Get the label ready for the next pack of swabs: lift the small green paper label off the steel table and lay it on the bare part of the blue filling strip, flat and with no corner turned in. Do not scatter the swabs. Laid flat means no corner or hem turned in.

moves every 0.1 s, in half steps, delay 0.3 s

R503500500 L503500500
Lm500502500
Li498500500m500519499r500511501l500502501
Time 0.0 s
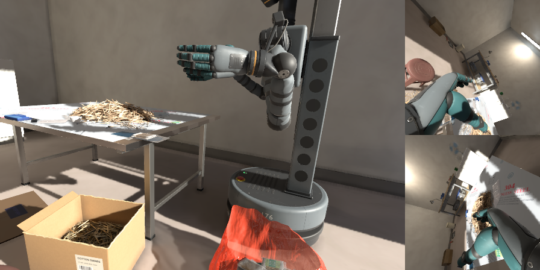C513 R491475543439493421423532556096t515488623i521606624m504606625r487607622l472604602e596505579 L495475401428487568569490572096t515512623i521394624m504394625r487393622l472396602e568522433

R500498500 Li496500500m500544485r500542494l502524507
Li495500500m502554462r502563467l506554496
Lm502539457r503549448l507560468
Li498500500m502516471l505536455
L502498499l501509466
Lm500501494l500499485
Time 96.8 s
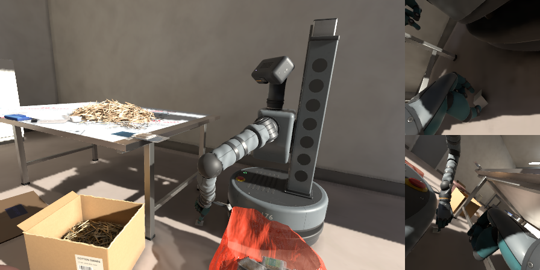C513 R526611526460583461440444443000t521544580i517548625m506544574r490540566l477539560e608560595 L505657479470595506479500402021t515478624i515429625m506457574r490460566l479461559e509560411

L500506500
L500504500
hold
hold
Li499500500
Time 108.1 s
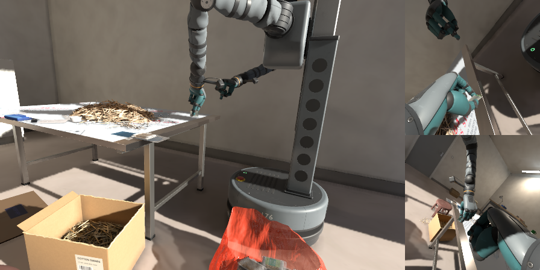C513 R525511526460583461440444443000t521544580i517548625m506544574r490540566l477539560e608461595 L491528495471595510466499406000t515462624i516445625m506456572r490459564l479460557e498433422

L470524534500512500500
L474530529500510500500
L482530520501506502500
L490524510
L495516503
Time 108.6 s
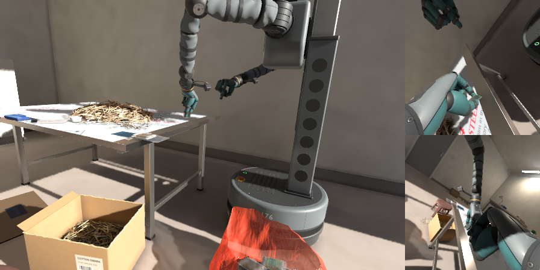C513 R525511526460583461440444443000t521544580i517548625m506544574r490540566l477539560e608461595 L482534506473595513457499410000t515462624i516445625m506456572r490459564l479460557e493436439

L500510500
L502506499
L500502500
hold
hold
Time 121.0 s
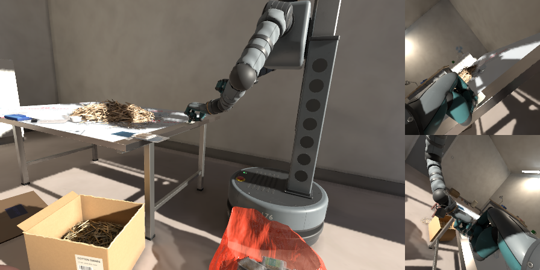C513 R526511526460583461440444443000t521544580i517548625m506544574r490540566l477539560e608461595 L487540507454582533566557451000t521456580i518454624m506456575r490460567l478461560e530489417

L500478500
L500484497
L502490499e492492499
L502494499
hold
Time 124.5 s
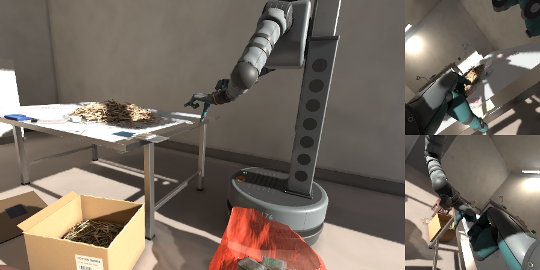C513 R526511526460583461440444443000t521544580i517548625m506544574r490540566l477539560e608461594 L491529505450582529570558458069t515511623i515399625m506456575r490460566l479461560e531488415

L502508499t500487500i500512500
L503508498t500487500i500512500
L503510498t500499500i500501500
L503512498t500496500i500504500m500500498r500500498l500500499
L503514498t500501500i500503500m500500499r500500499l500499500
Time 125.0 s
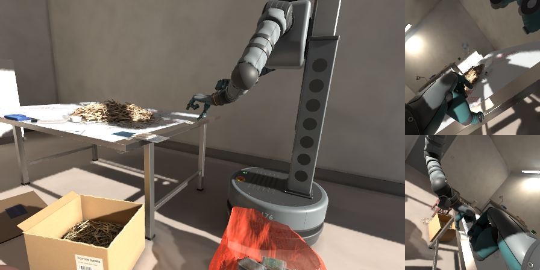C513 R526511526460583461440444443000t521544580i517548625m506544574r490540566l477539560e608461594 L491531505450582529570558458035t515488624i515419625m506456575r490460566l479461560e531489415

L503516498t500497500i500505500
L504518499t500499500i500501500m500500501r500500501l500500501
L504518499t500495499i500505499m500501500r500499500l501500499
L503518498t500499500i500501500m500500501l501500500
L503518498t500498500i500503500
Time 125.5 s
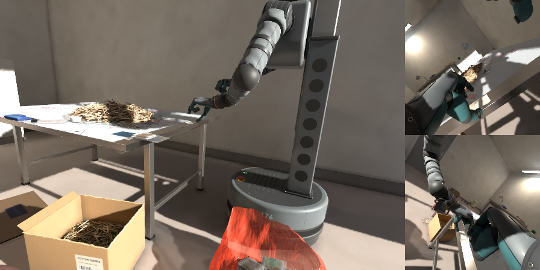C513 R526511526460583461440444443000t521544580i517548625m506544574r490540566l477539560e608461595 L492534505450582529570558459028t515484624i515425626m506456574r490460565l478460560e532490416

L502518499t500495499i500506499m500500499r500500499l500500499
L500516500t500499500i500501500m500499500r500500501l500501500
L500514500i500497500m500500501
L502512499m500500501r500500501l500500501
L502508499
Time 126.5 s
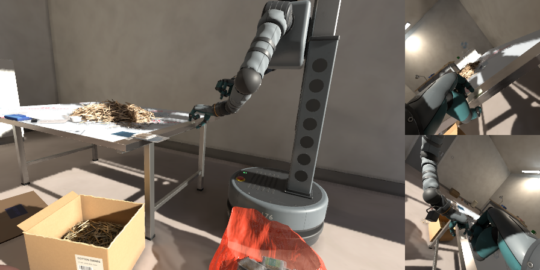C513 R526511526460583461440444443000t521544580i517548625m506544574r490540566l477539560e608461595 L492542505450582529570558458024t515480624i515426625m506456575r490460566l479461560e533491418

L500504500
L502510499
L502510499
L502508499
L505504497500504500500
L507502493499508498500
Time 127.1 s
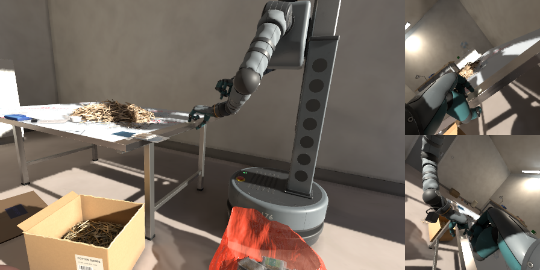C513 R526511526460583461440444443000t521544580i517548625m506544574r490540566l477539560e608461595 L492543505450582529570558458024t515480624i515426625m506456575r490460566l479461560e534492419

L509502491499510498500i500502500
L509502491500510500500i500503500
L507502493500508500500i500504500
L507502495500506500500i500505500
L505502497500504500500i500506500
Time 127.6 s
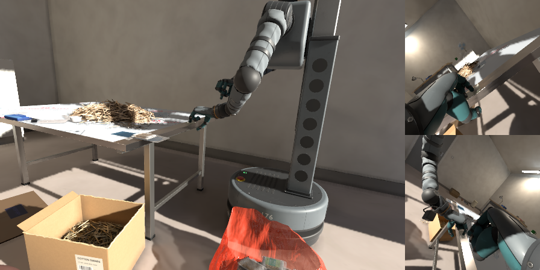C513 R526511526460583461440444443000t521544580i517548625m506544574r490540566l477539560e608461595 L493544504452582531568557454026t515480624i515423625m506456575r490460566l479461560e533490416

hold
L502502499499502498500i501506500
Li501507499
hold
Li501507499
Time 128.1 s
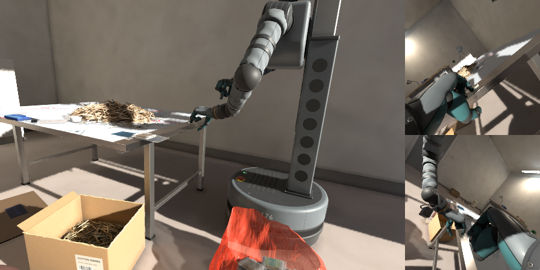C513 R526511526460583461440444443000t521544580i517548625m506544574r490540566l477539560e608461595 L494544503453581534566558452025t515480624i514424626m506457574r490460566l479461560e533489415

hold
L503504498
L505504497
L508502494
L509502496
L508502497
L505500497
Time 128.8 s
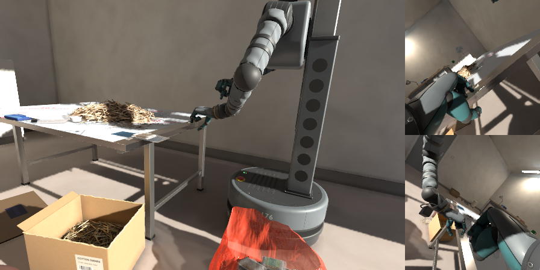C513 R526511526460583461440444443000t521544580i517548625m506544574r490540566l477539560e608461595 L495544503453582534566558451024t515480624i515426625m506457574r490460566l479461560e533489414

L503496498i500505500
L502492499
L502490499
L500492500i500499500
L500494500i500496500
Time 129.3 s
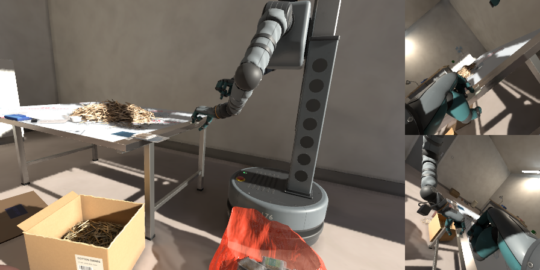C513 R526511526460583461440444443000t521544580i517548625m506544574r490540566l477539560e608461595 L496543502454582534566557451023t515480624i515429625m506457574r490460566l479461560e533488413

hold
Li499497500
hold
Li500499500
hold
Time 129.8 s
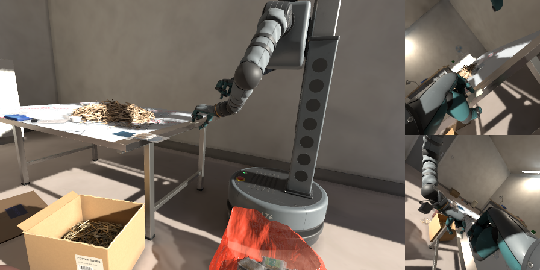C513 R526511526460583461440444443000t521544580i517548625m506544574r490540566l477539560e608461595 L496542502454582533566557451024t515480624i515427625m506457574r490460566l479461560e533488413

hold
L498498501507500510500t500495500i500505500
L497498502513500518500
L495500506509500513500t500499500i500501500
L491502509t500495499i500505499m500500499r500500499l500500499
L490502510t500499500i500501500m500500499r500501500
L491502509t500499500i500503500r500500499
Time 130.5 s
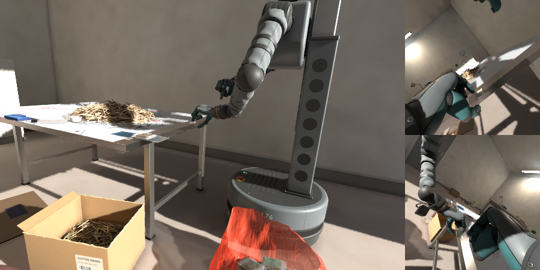C513 R526511526460583461440444443000t521544580i517548625m506544574r490540566l477539560e608461595 L495541503447576538561565455018t515476624i515430625m506457574r490460566l479461560e534490414

L495500506t500495500i500506499m500500498r500500498l501500499
L495500503t500501500i500499500m500500501r500500501l501500501
Lr500500501
L500500500l500500501
hold
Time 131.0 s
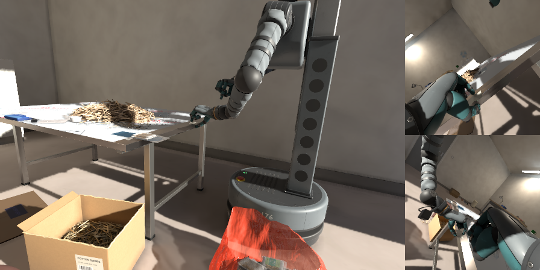C513 R526511526460583461440444443000t521544580i517548625m506544574r490540566l477539560e608461595 L493542505447576538561565455012t515472624i515435625m506457572r490460565l479461559e534490416

hold
L501492502
L501484502
L500480500
L502480499
L502484499
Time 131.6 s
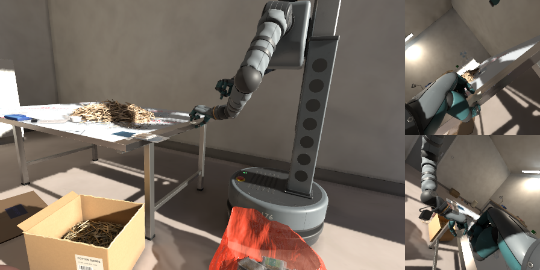C513 R526511526460583461440444443000t521544580i517548625m506544574r490540566l477539560e608461595 L492541506447576538561565455017t515476624i516431625m506457574r490460566l479461560e533490416

L500490500
L500494500
hold
hold
hold
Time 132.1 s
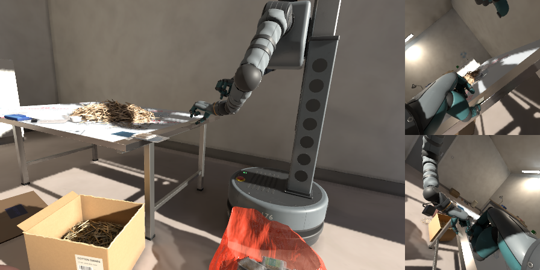C513 R526511526460583461440444443000t521544580i517548625m506544574r490540566l477539560e608461595 L492537506447576538561565455017t515476624i516431625m506457574r490460566l479461560e533489415

Lt500496500i499504500
hold
Li500505500
Lt500497501i501505500
Li501505500
Lt500496500i500505500
Lt500495500i500505500
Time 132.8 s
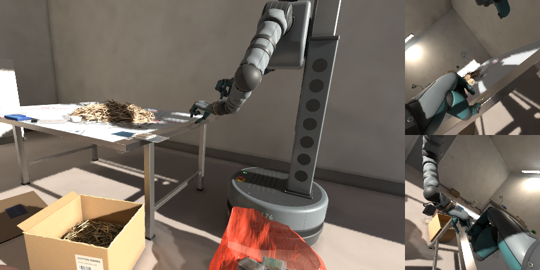C513 R526511526460583461440444443000t521544580i517548625m506544574r490540566l477539560e608461595 L492537506447576538561565455012t515472624i515435625m506457574r490460566l479461560e533489415

Lt500495500i500505500
Lt500495500i501505500
Lt500495500i501505500
Lt500495500i501505500
Lt500495500
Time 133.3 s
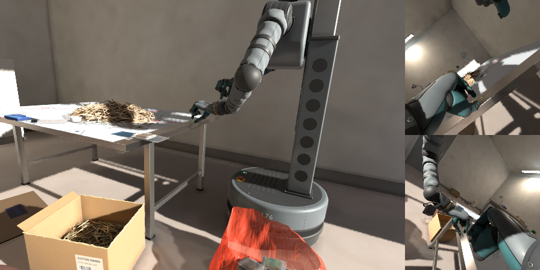C513 R526511526460583461440444443000t521544580i517548625m506544574r490540566l477539560e608461595 L492537506447576538561565455001t515466625i516443626m506457574r490460566l479461560e533489415

L502496499t500495500i501505499
L502490499t500493499i501506498
L500484500t500493499e490492497
L500476500t500496499i500504499
L500474500t500496498m500500499r500500499l500500499
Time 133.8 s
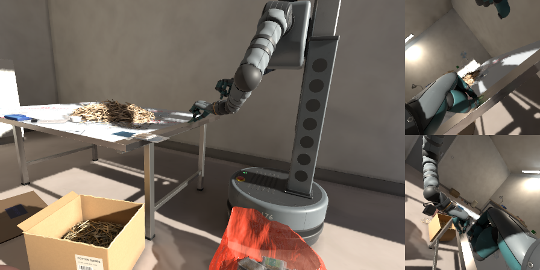C513 R526511526460583461440444443000t521544580i517548625m506544574r490540566l477539560e608461595 L493536506447576538561565455000t515461625i517447626m506457574r490460566l479461560e533489414

L502480499m500500498r500500498
L502486499l500500498
L502492499i501504499
Lm500500499
hold
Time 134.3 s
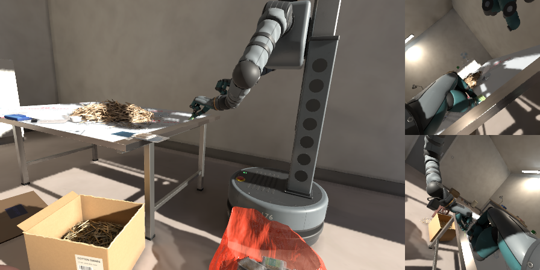C513 R526511526460583461440444443000t521544580i517548625m506544574r490540566l477539560e608461595 L492531506447576538561565455000t514461625i517447626m506457573r490460565l479461559e531487413

Li500504499
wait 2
L493484493503496498500
L483468487504492492500
L475460479506480484500
L467460472510470476500
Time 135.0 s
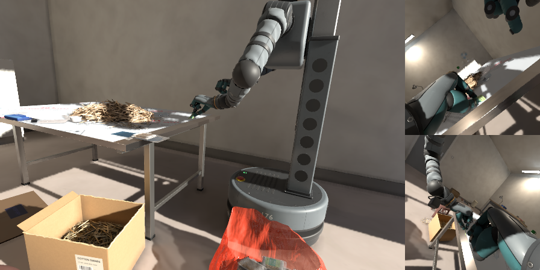C513 R526511526460583461440444443000t521544580i517548625m506544574r490540566l477539560e608461595 L492529505447576538562565456000t514461625i516448626m506457572r490460564l478461558e531486412

L459460460512464469500
L451458452513458466500e476476490
L445460444512456465500
L441464434513458463500
L436468428513458463500
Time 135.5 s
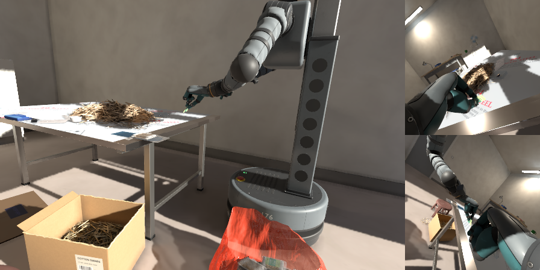C513 R526511526460583461440444443000t521544580i517548625m506544574r490540566l477539560e608461595 L483519498455583533582553479000t514461625i516448626m506457572r490460564l478461558e529483410

L433470423513458463500
L432476418513458463500
L431478417513456463500e478454483
L430480415513456463500e479460491
L428482414513456463500e482470498
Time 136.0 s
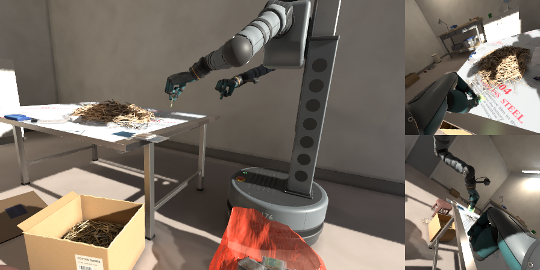C513 R525511526460583461440444443000t521544580i517548625m506544574r490540566l477539560e608461594 L466510478473592529596521520000t514461625i516448626m506457572r490460564l478461558e522473405

L431488414512458465500
L435490416512458465500
L437492419513458463500
L440494423514458465500
L450500433512462469500
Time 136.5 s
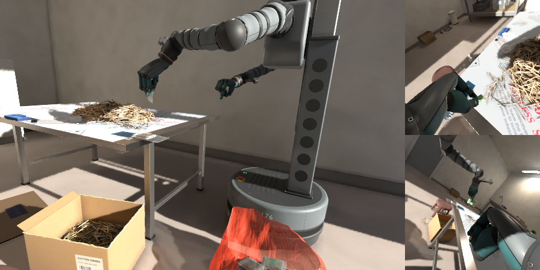C513 R525511526460583461440444443000t521544580i517548625m506544574r490540566l477539560e608461594 L447506455493594533580485558000t515461625i516447626m506457572r490460564l478461558e517463403

L459502443509466474500
L471502457506476481500
L480502468502484486500
L487502475500490493500
L490500483
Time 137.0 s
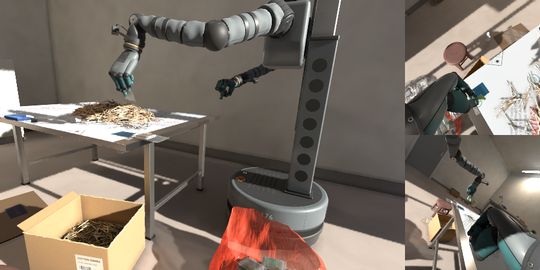C513 R525511526460583461440444443000t521544580i517548625m506544574r490540566l477539560e608461594 L432505437508589546546456577000t515461625i516447626m506457572r490460564l478461558e505461416

L495500489
L498500494
L500498497
hold
hold
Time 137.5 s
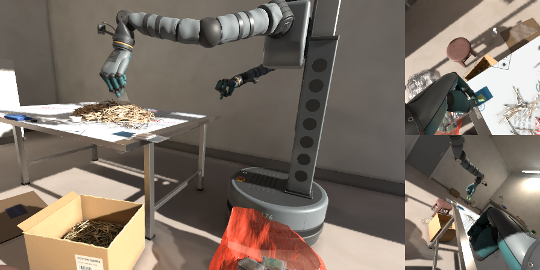C513 R525511526460583461440444443000t521544580i517548625m506544574r490540566l477539560e608461594 L429506432509588546541454579000t515461625i516447626m506457572r490460564l478461558e503458420

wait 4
R503504500 L503502500
R503516500e497516500 L503514500e500514500
R500530500e496532501 L504530502e498532501
R500544500e499546498 L501542502e500542503
R501550502e500550497 L501548502e500544503
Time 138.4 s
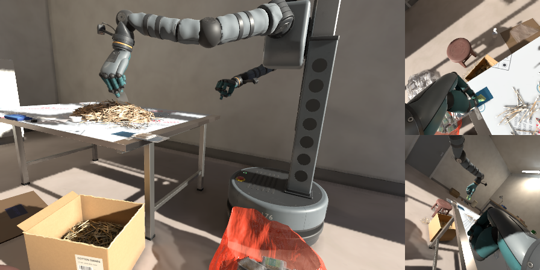C513 R526512526460583461440444443000t521544580i517548625m506544574r490540566l477539560e608461594 L429506432509588546541455579000t515461625i516447626m506457572r490460564l478461558e503459420

R503550500e500550497 L503548500e500546503
R503544500e499544498 L503542500e500544503
R503540500e498540501 L503538500e500542503
R501538502e498540501 L503538500e500540503
R503536500e498538501 L503534500e498540501
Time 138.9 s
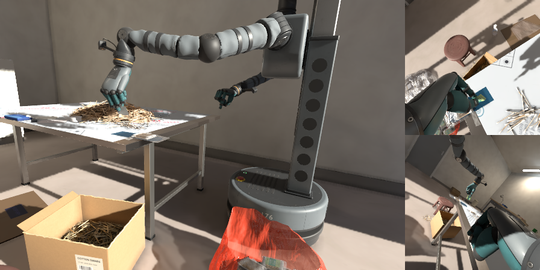C513 R525526526460583461440444443000t521544580i517548625m506544574r490540566l477539560e608475594 L429520432509588546541455579000t515461625i516447626m506457572r490460564l478461558e503472419

R503526500e498530504 L503524500e498536501
Re497514502 L503510500
R500502500
hold
hold
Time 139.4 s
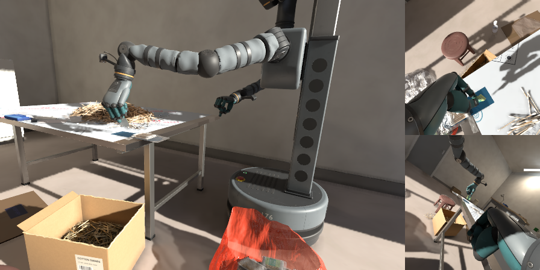C513 R526533526460583461440444443000t521544580i517548625m506544574r490540566l477539560e608483595 L430528432509588546541455579000t515461625i516447626m506457572r490460564l478461558e503481419

L501500502
L501502502
L506510501
L509522499500498500500
L507524500
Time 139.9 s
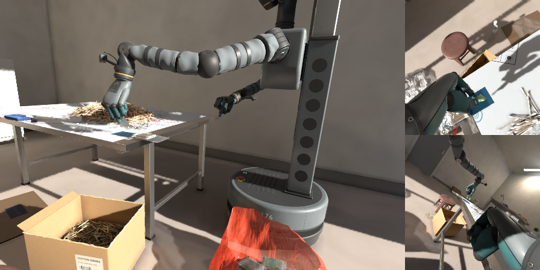C513 R525533526460583461440444443000t521544580i517548625m506544574r490540566l477539560e608483594 L429528432509588546541455579000t515461625i516447626m506457572r490460564l478461558e503481419

L506522501
L504514502
L503508500
hold
hold
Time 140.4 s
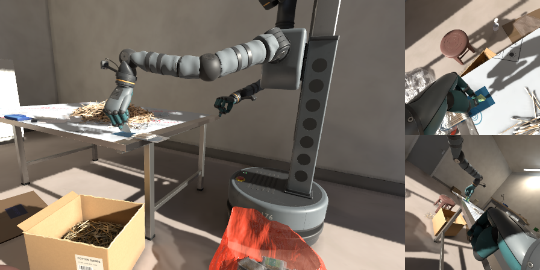C513 R525533526460583461440444443000t521544580i517548625m506544574r490540566l477539560e608483594 L431534432509588546540455579000t515461625i516447626m506457572r490460564l478461558e504483419

hold
Lt500496499i500503499
Lt501500499i500498500m500500501r500500501l500500501
Lt500505500i499493500m500500502r500500502l500500502
Lt500507500i499492500m500500502
Li499493500
hold
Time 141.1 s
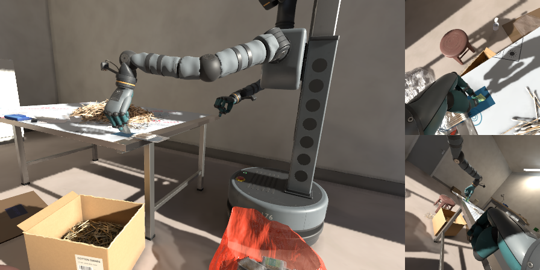C513 R525533526460583461440444443000t521544580i517548625m506544574r490540566l477539560e608483594 L431535432509588546540455579000t515462624i516445626m506457573r490460565l478461559e504483419

hold
hold
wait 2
L500500497
L500500493
L500498493
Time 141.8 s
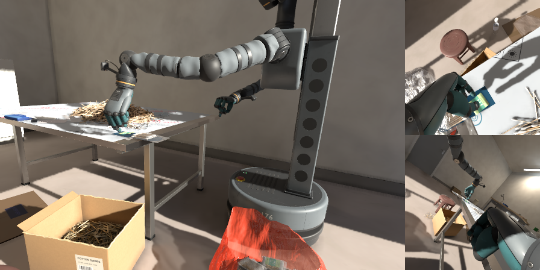C513 R525533526460583461440444443000t521544580i517548625m506544574r490540566l477539560e608483594 L431535432508588546540455579005t515467625i515439626m506457574r490460566l478461560e504483419

L498498494
L498498494
hold
hold
hold
